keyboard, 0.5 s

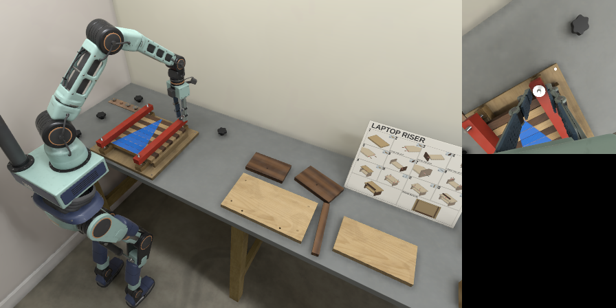R -232 881 1217, 0 100 0, 72 0 -69, 38. Base. Camera 991, 1 68 73, 100 -2 0

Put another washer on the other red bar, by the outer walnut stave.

> a53 r41 w36 q2 z4
